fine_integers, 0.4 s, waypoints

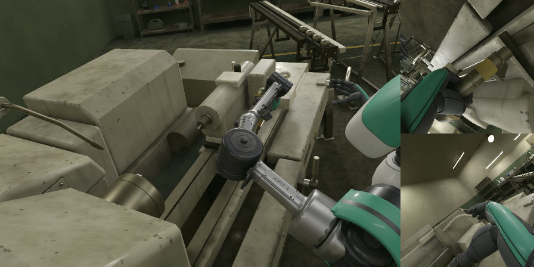R 495 -441 183, 80 60 3, 55 -75 36, 96, tips 15 -12 123, 21 106 124, 4 106 125, -13 107 122, -28 104 103. L 622 -108 242, 95 1 -31, 22 69 69, 0, tips 20 -52 119, 21 -61 127, 5 -36 99, -12 -94 122, -27 -96 106. Camera -52 612 778, 69 -47 -55, -63 -77 -14
49539,-44070,18346,-17986,-10025,-21023,9600,1466,-1237,12276,2136,10577,12383,428,10611,12545,-1276,10712,12204,-2843,10389,10254,62237,-10787,24192,7516,17705,5560,0,1995,-5239,11866,2095,-6135,12706,542,-3636,9904,-1248,-9398,12156,-2695,-9585,10650

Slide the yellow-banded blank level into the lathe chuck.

47260,-40126,17897,-16442,-14246,-20715,9600,1474,-1200,12315,2130,10501,12426,433,10558,12537,-1272,10708,12207,-2803,10355,10279,64853,-1255,24572,8787,17970,8070,0,1898,-7008,10729,2035,-4749,12352,550,-3180,9297,-1249,-9379,12157,-2729,-9577,10687
